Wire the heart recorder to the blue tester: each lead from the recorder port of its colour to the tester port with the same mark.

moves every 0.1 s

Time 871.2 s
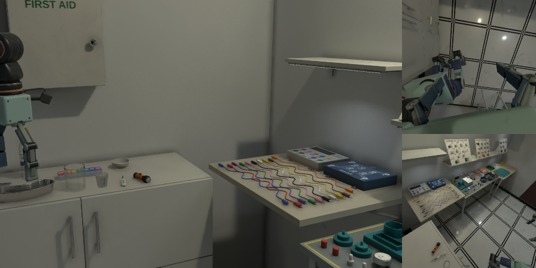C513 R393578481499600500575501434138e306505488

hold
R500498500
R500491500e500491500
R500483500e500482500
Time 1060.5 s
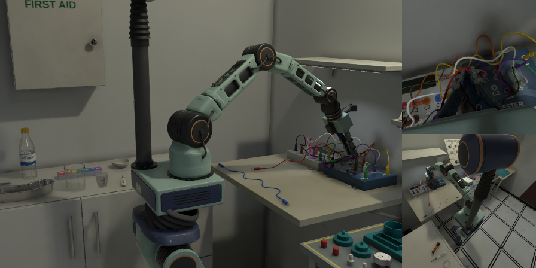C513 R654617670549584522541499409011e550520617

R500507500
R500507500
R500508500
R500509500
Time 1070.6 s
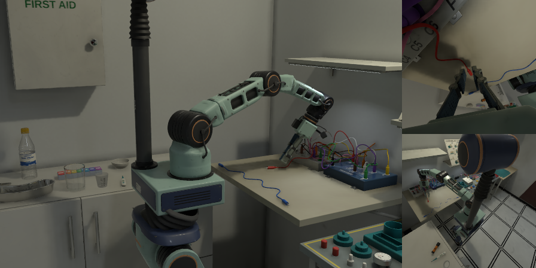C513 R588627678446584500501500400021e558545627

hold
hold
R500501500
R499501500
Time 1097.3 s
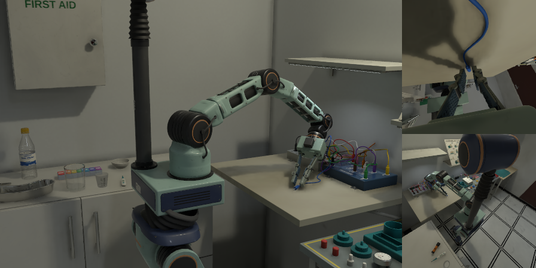C513 R590632623457565438582500443021e556542627

R499506497
R500503499
R500503499500500500490
R500503499500500500490
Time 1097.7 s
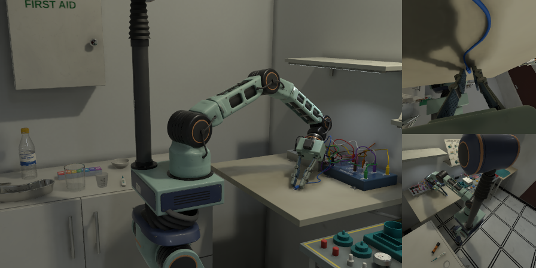C513 R590633622457565438582500443020e556542628

R500504499500500500490
R499503500501500500488
hold
hold
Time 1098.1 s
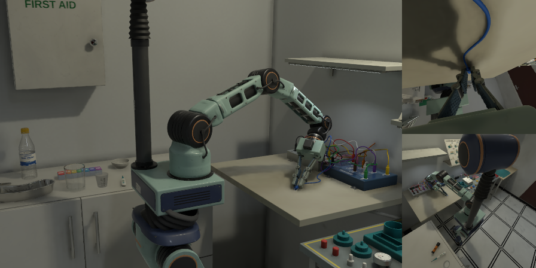C513 R590633622457566438582500443011e556541627

R500503500500500500500
hold
hold
R500499500
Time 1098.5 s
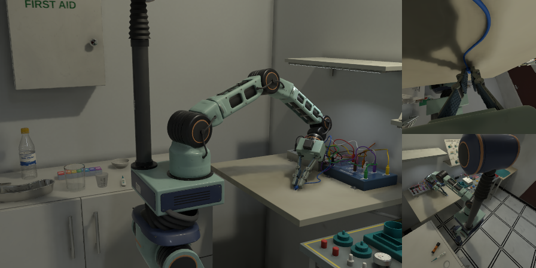C513 R590633622457565438582500443011e556542628

R500495500502501498500
R502486502505503493500
R506477504509505487500
R512472508514508480500
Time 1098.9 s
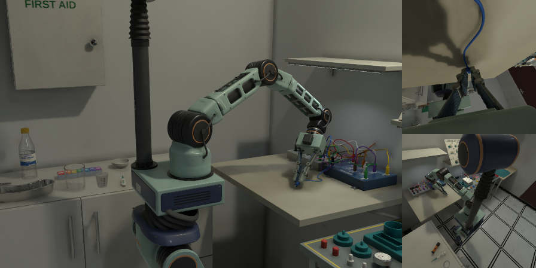C513 R591628623462574444580496440011e553531625

R519470512518511475500
R527469515519511473500
R535470519519511473500
R543471523519511473500
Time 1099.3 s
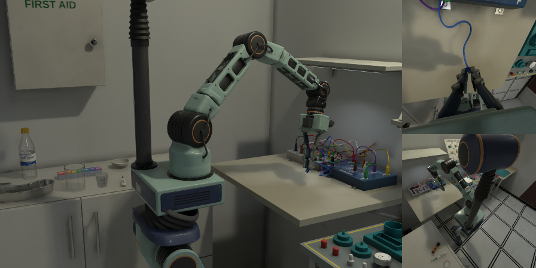C513 R602616629489595472565486425011e541508614

R549471526520512472500
R554474527520512472500
R557478528519511473500
R557484528519511473500
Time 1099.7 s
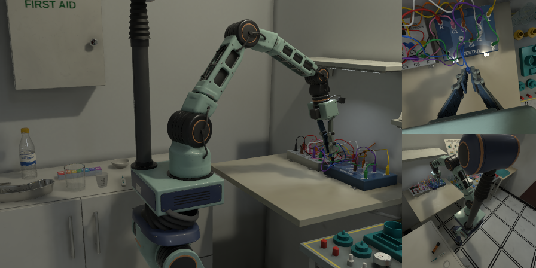C513 R625604641527596499544487411011e534501608

R552492525519511473500
R540503519517510475500
R527515513513508480500
R513525507508505487500
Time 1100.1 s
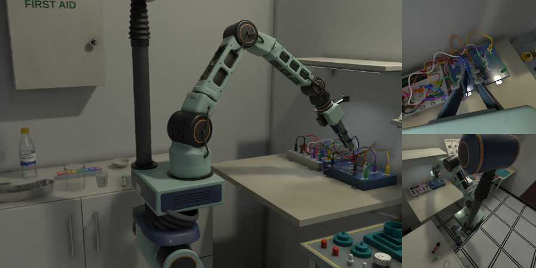C513 R643605649559579515527498404011e533502612

R504528503504502494500
R500523500
R500515500
R499508500
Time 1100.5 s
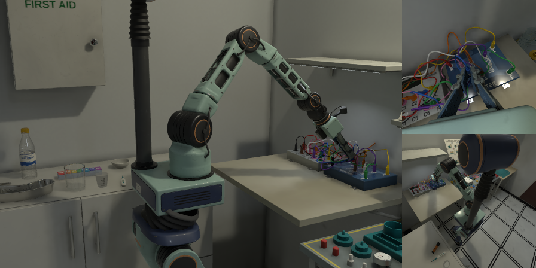C513 R644614650564575517525500403011e536506616

hold
hold
hold
R500505500499500500500
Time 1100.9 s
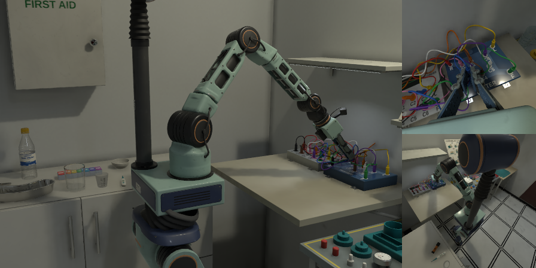C513 R644615650563576517525500403011e536506616

R501509500498500500500
R501510501
R500508501
R499507500
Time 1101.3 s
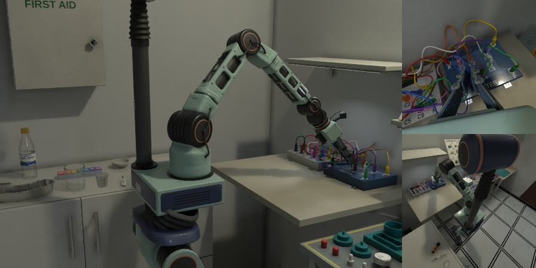C513 R644619650563576515525499403011e537509619

R500507499
hold
hold
R499502500
hold
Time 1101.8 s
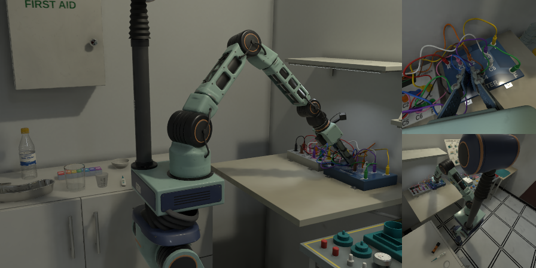C513 R644620650564575516525499403011e537510619

hold
R499506499
R499511499
R498514499499500502500
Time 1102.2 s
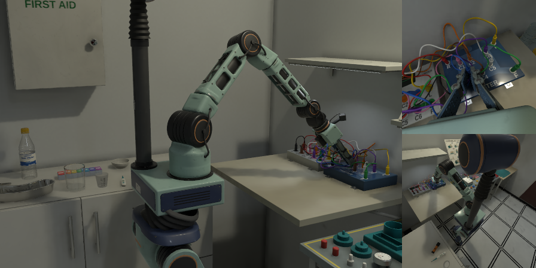C513 R644620650564575516525499403011e538510619

R497515499499500503500
R497516499499501504500
R497516499
hold
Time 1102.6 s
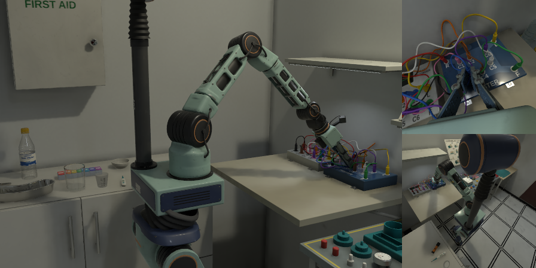C513 R644623650564575516525499403011e539511620

R498511499
R498506499499500502500
R499502500499500501500
R499501500
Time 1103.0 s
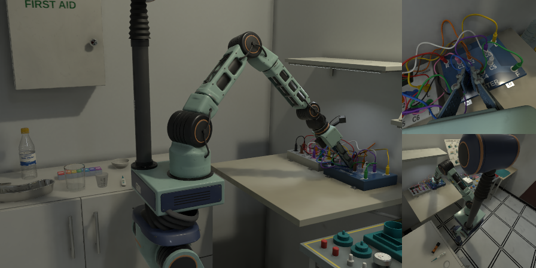C513 R644623650564575515525499403011e538511620

hold
R499501499500500500500
hold
hold
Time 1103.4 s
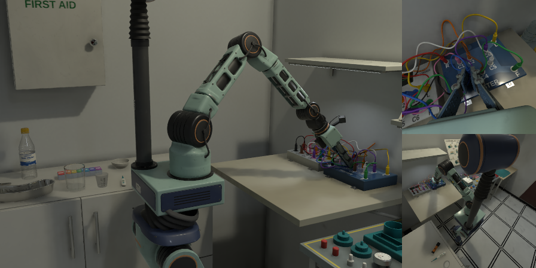C513 R644623650564575515525499403011e538511620

R499501500500500501510
hold
hold
hold
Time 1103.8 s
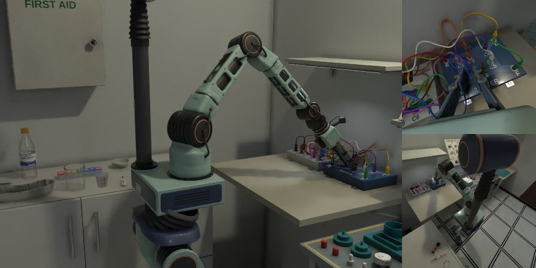C513 R644623650564576515525499403021e538511620

hold
hold
R497495499
R492489498
R486479496
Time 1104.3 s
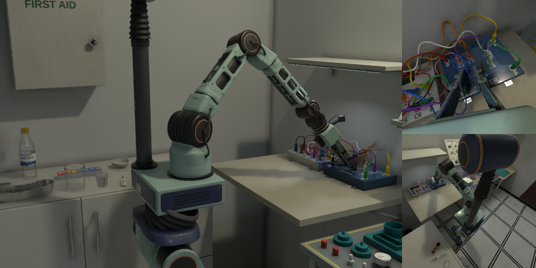C513 R642621650564576515525499403021e536509619

R481468495
R477459496499499500500
R474455497499498501500
R467457500499496503500
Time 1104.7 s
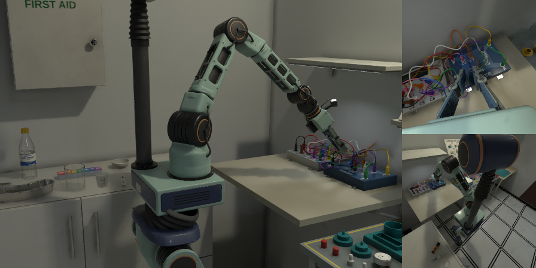C513 R633604648563576516526499404021e523498613

R461461503499493504540
R457465506499492505540
R456469508499492505540
R465478507499493504538
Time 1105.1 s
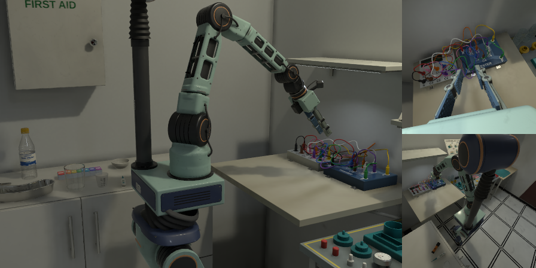C513 R617590649557579521536500407037e509487599

R478487504499495503500
R490495502
R497498502
hold
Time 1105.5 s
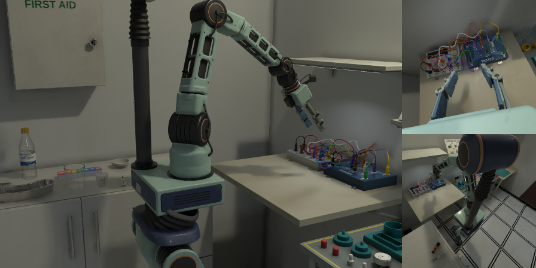C513 R608585651553581524541500409069e506485595

hold
hold
hold
hold
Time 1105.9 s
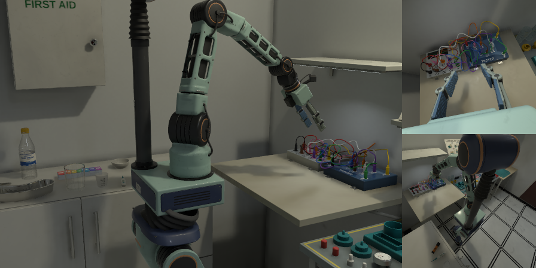C513 R609585651553581524541500409069e506485595

hold
hold
hold
hold
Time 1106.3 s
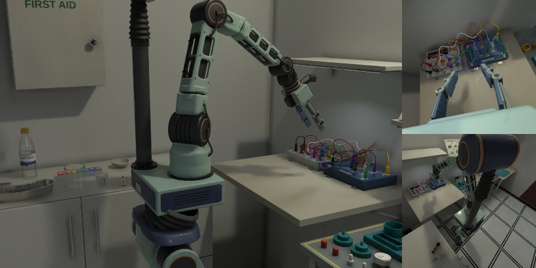C513 R609585651553581524541500409069e506485595

done
